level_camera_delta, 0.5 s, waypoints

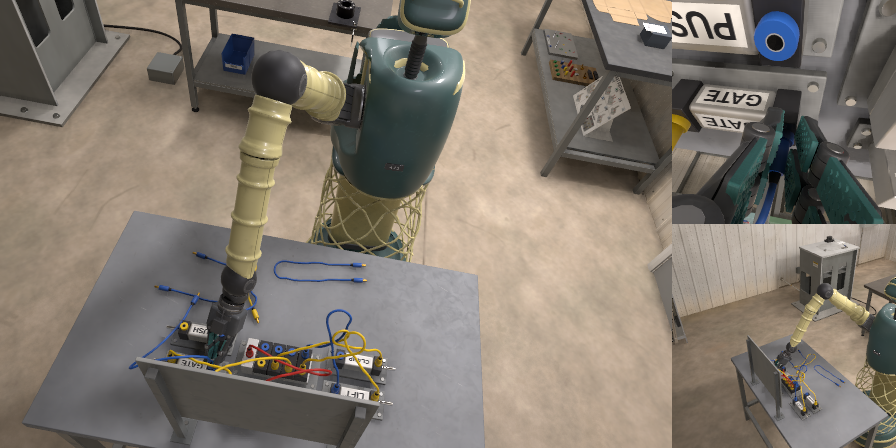R -172 1222 485, -23 81 -54, 92 0 -40, 13. Base. Camera 1299, 9 79 61, 99 -11 0

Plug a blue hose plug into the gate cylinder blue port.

R499500501500500500511 B500500500
